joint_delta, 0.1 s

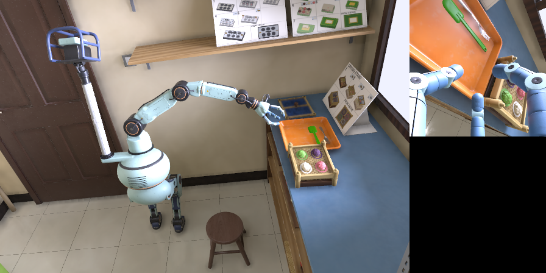R joints 93 54 53 -1 19 76, -92 -868 157, -17 -81 -57, -91 -10 41, 44, tips 0 -30 147, 26 15 147, -26 15 146. Torso joints 146. Base. Camera -1622 -639 1181, 81 11 -58, 4 -99 -14

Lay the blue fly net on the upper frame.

R501501499504500496501t500499499i501500499m500500500 B516502500
